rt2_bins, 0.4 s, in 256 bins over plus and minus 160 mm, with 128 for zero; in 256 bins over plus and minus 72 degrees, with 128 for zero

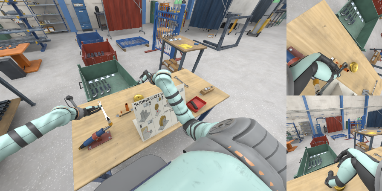R 521 -255 336, 50 61 -61, 77 -64 0, 17, tips 14 19 91, 14 60 92, 5 36 62. L 516 23 231, 16 -97 -17, -34 -21 91, 0, tips 13 -34 104, 19 -44 105, 5 -43 105. Base. Head -29 46. Camera 66 -40 713, 61 -33 -72, -48 -88 0

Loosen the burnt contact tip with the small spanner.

0 128 129 128 128 128 128 201 128 128 128 128 128 128 128 128 128 123 138 128 128 128 147 255 128 128 128 128 128 128 128 128 128 128 128 128 128 128
